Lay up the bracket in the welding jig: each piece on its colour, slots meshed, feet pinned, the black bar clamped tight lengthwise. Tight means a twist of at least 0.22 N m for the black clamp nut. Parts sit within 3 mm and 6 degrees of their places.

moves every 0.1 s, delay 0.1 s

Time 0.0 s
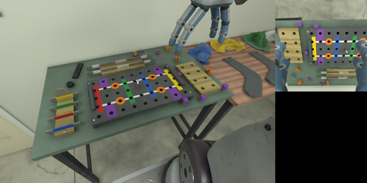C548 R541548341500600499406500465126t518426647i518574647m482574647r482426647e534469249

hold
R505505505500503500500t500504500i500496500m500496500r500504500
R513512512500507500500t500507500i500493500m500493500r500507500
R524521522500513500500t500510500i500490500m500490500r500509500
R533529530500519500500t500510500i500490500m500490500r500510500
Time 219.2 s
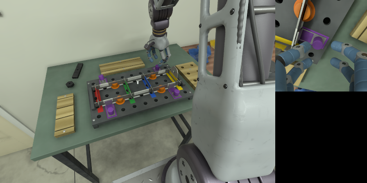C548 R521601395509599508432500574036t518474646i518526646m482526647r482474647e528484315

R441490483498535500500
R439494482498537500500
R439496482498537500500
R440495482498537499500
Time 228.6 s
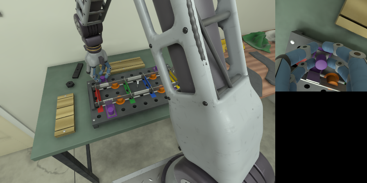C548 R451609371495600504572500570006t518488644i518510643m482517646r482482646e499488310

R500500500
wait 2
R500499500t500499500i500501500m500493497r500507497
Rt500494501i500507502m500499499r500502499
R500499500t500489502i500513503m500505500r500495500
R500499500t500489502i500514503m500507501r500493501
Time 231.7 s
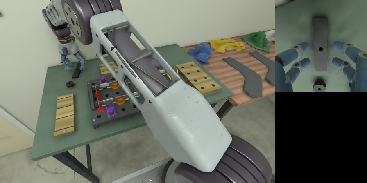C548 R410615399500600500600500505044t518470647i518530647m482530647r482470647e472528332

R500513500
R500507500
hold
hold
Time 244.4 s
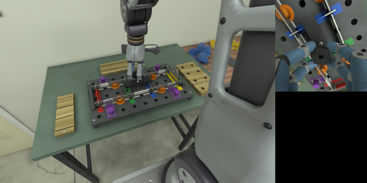C548 R496595357500600500490500400017t519484646i518516645m482516645r482486645e524473289

R500500500i501492498m501492498r501507498
Ri501492497m501492497r501507497
Ri501491497m501492497r501507498
R500504500i501492497m501492497r501507498
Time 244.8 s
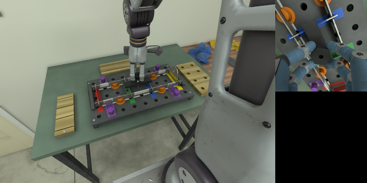C548 R497596357500600500493500400018t519483646i518517646m482516646r482485646e524473290

R499508500i501492497m502492497r502507497
R499509500i502492497m502492497r502508497
R499506500i502492497m502492497r502508497
R500505500i502492497m502492497r502507497
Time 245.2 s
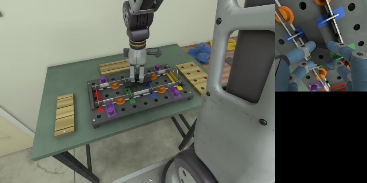C548 R497598357500600500493500400018t519483646i518517646m482516646r482485646e523474291

R500505500i502492497m502492497r502507497
Rt498506497i502492497m502492497r502507497
R500501500t499507497i502490496m502491497r502507498
Rt499506497i502491496m502492497r502506498
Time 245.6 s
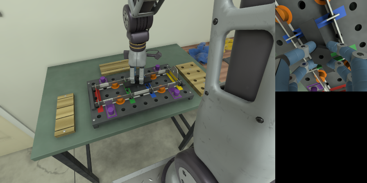C548 R497600357500600500493500400018t519483646i518517645m482516646r482485645e523474292

Ri502490497m502491497r502507498
R500501500500504500500t499509497i502488496m502489496r502510497
R500501500500524500500t499510496i502486495m502487495r502511496
R500501500500546501500i502486495m502487495r502511496
R500501500500557501500i502487495m502487495r502511496
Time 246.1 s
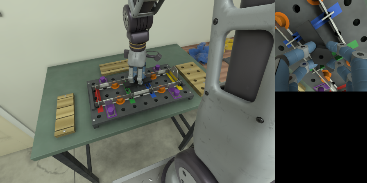C548 R497600357500600500470500405017t519483645i518517645m482516646r482486645e523474292

R500501500499559500500i502487495m502487495r502511496
R500501500499558500500i502487495m502487495r502511496
R500501500500558501500i502487495m502487495r502511496
R500501500500559501500i502487495m502487495r502511496
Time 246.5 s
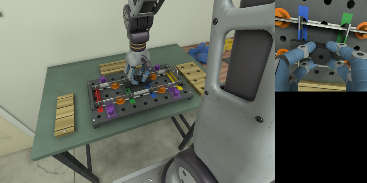C548 R497600357500600500408500460017t519483645i518517645m482516646r482486645e523474292

R500501500500559500500i502487495m502488495r502511496
R500501500500559500500i502487495m502488495r502511496
R499501500500559501500i502487495m502487495r502511496
R499501500500559501500i502487495m502488495r502511496
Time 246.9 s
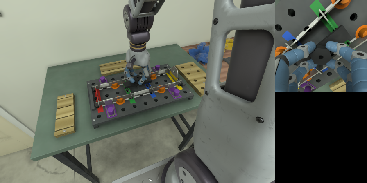C548 R497600357500600500410500544017t519483645i518516645m482515645r482486645e523474292

R499501500500558501500i502487495m502488495r502511496
R499501500500558501500i502487495m502488495r502511496
R499501500500559501500i502487495m502488495r502511496
R499501500500559500500i502487495m502488495r502511496
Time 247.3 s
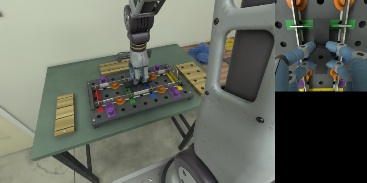C548 R497600357500600500475500597017t519483645i518516645m482515645r482486645e523474292

R499501500500559500500i502487495m502488495r502511496
R499501500500559501500i502487495m502487495r502510496
R499501501500559501500i502487495m502487495r502510496
R499501501500558500500i502487495m502487495r502510496
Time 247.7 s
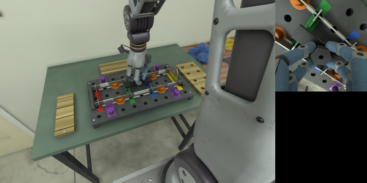C548 R497600357500600500558500582017t519483645i518516645m482516645r482486645e523474292

R498501501500558500500i502487495m502487495r502510496
R499501501501559500500i502487495m502487495r502510496
R499501501501559500500i502487495m502487495r502510497
R499501501500559500500i502487495m502487495r502510497
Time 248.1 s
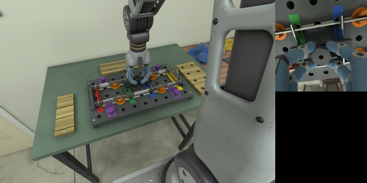C548 R497600357501600500600499509017t519483645i518517645m482516645r482486645e523474292

R499501501500559500500i502487495m502487495r502510497
R499501501500558500500i502487495m502487495r502510496
R500501501501554500500i502487495m502487495r502510496
R500501501501535500500i502487495m502487495r502510496
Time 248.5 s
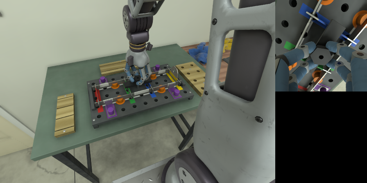C548 R497601357501600499573499431017t519483645i518517645m482516645r482486645e523474293

R500501501500513500500i502487495m502487495r502510497
Ri502487495m502487495r503510497
R500501501500500500500i502487495m502487495r503510497
Ri502487495m503487495r503510496
Rt499507498i502490497m502490497r502507498
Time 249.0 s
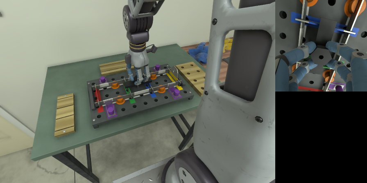C548 R497601357501600500556499417017t519483645i518517645m482516645r482486645e523474293

R500500501t500502499i501497499m501497499r501503499
Rt500499500i500501500m500501500r500499500
hold
Rt500499500r500499500
Rt500499500i500500499m500501500r500499500
Rt500497500i500502500m500502500r500496500
Rt500493500i500507500m500508500r500490500
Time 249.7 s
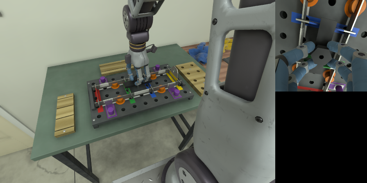C548 R497600357501600500556499417021t519481645i518519645m482518646r482485646e523474293

Rt500494501i500509501m500509500r500488501
Ri500507501m500507500
Rt500498501i500502501m500502501r500497501
hold
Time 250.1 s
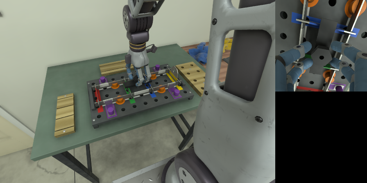C548 R497601357501600500557499417036t519475646i518527646m482526646r482474646e523474293

R500500500500496500500
R500500500500476500500
R500500500500455500500
R500500500500445500500
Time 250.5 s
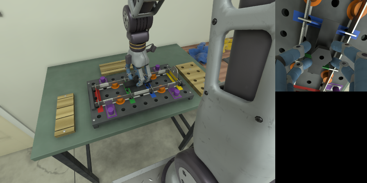C548 R497601357501600500568499426036t519474647i518527646m482526647r482473647e523474293

R500500500500442500500
R500500500500442500500
R500500499500442500500
R500500499500442500500
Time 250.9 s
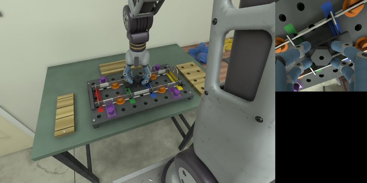C548 R497600357500600500600500501036t519474647i518526646m482526647r482474647e523474293

R500500500500442500500
R500500501500442500500
R500500500501442500500
R500500500501442500500
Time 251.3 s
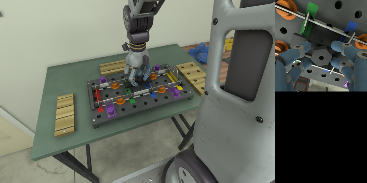C548 R497600357500600500565500576036t519474647i518526646m482526647r482474647e523474292

R500499500500442499500
R500500500500442499500
R500500500500442500500
R500500500500442500500
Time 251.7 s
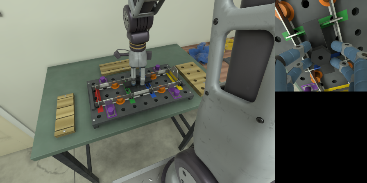C548 R497600357500600501486499599036t519474647i518526646m482526647r482474647e523474292

R500500500500442500500
R500500500500442499500
R500500500500442499500
R500499500500442500500
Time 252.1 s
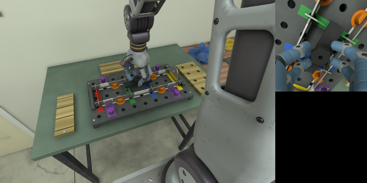C548 R497600357500600500416500554036t519474647i518526646m482526647r482474647e523474292

R500499500500442500500
R500500500500442500500
R500500500500442499500
R500500500500442499500
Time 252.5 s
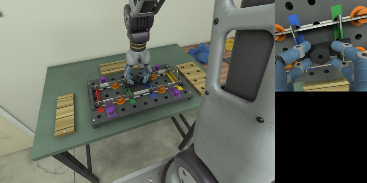C548 R497600357500600500404499472036t519474647i518526646m482526647r482474647e523474292

R500500500500442500500
R500500500500443500500
R500499500500446500500
R500500500500466500500
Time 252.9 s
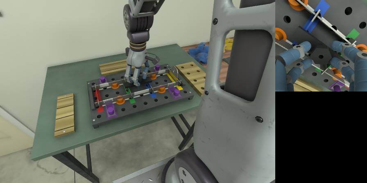C548 R497600357500600499458499409036t519474647i518526646m482526647r482474647e523474292

R500500500500487500500
hold
hold
Rt500502500i500498500m500497500r500502500
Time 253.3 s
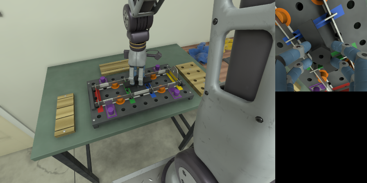C548 R497600357500600499487499401036t519474647i518526646m482526647r482474647e523474292

Rt500505500i500495500m500494500r500506500
Rt500509500i500492500m500491500r500509500
Rt500505500i500490500m500494500r500511500
Rt500505500i500495500m500494500r500505500
Rt500505500i500498500m500495500r500504500
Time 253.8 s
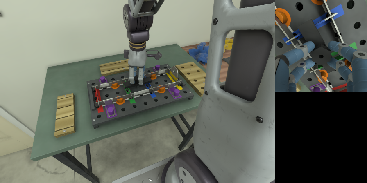C548 R497600357500600499487499401022t519481647i518519647m482519647r482482647e523474292

Rt500504499i500495498m500494498r500505498
Rt500507497i500490496m500490496r500510496
Rt500508496i500487495m500488495r500512495
Ri500489496r500510496
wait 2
R500500500500504500500m500490496
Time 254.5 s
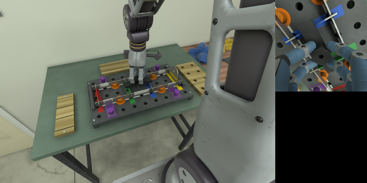C548 R497600357500600499487499401017t519484646i518517646m482516646r482485646e523474292

R500500500500524500500
R500499500500545500500
R500499500500556500500
R500500500500558500500
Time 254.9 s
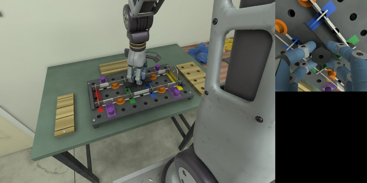C548 R497600357500600499455499411017t519483646i518517646m482516646r482485646e523474292

R500499500500558500500
R500499500500558501500t499509497i500488496m500488495r500512496
R500499500500558501500t499510496i500486495m500486494r500514495
R500499500500558500500t499511496m500485494r500514494
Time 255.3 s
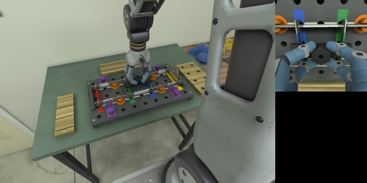C548 R497600357500600500403500475017t519483646i518517646m482515646r482485646e523474292

R499499500500558500500
R499499500500558500500
R499499500500558501500m500486494
R499499500500558501500
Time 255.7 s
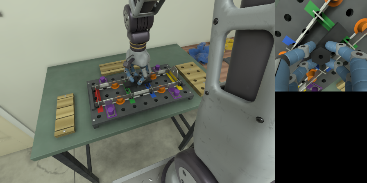C548 R497600357500600500417500556017t519483646i518516646m482515646r482485646e523474292

R499499500500559500500
R499499500500559500500
R499499500500558501500
R499499500500558501500
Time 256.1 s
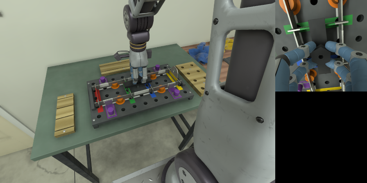C548 R497600357500600500489500599016t519483646i518516646m482515646r482485646e523474292

R499499500500558500500
R498499500500558500500
R498499501500558500500
R499499501500558500500
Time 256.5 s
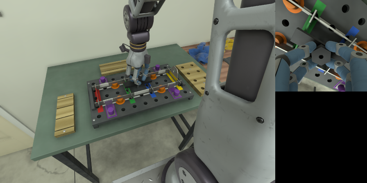C548 R497600357500600500567500574016t518484646i518516646m482515646r482486646e523474292

R499499501501558500500
R499499501501558500500
R499499501500558501500
R499499501500558501500
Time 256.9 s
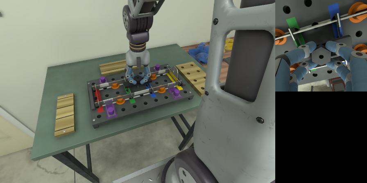C548 R497600357501600500600499498016t518484646i518516646m482515646r482486646e523474292

R499499501500558500500
R499498501500554500500
R500498501500535500500
hold
